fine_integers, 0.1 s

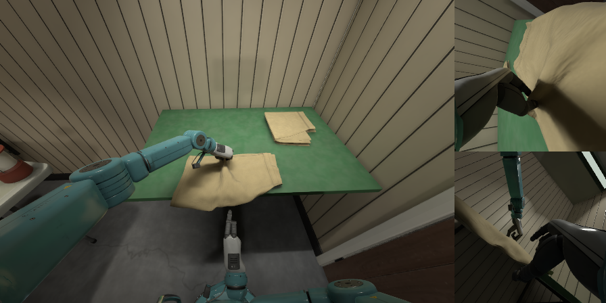R 349 -10 -4, 91 0 -42, 42 -1 91, 54, tips 15 -1 125, 15 94 126, 6 43 74. L 636 13 27, 43 1 -90, -3 100 0, 0, tips 15 -40 123, 16 -58 124, 6 -45 63. Base. Head 0 45. Camera 150 0 563, 71 0 -71, 0 -100 0
34903,-986,-410,15243,15184,9793,5446,1513,-86,12450,1508,9401,12550,646,4320,7401,63621,1303,2671,-414,27010,86,0,1484,-4007,12282,1638,-5765,12433,641,-4495,6262,0,0,0,-22,7859

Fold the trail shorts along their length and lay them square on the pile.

34881,-1012,-393,15244,15183,9792,5440,1518,-57,12453,1512,9419,12548,644,4321,7413,62910,1327,2681,-408,27079,94,0,1870,-6714,10966,2138,-3016,11034,639,-4496,6251,-7,-1,0,-40,7859
